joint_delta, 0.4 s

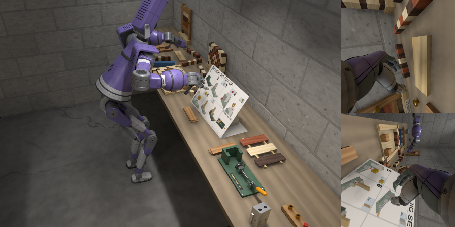R joints 100 117 -81 124 148 -39 -133, 389 -372 1025, 79 0 -62, 0 100 0, 44, tips 15 17 125, 24 76 125, 6 76 125, -10 40 66. L joints 44 64 -18 107 22 -58 -19, 556 470 915, 33 76 -56, -86 49 16, 50, tips 15 -15 124, 24 -79 126, 7 -80 125, -10 -40 66. Torso joints 404. Base. Camera -333 -1780 1966, 27 76 -59, 94 -33 0

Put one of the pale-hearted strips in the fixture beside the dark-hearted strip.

R500500499500501500499501t500500500i500499500m500500500r500500499 L718280424277312404531500t500500500i500500500m500500500r500500500 B500500500
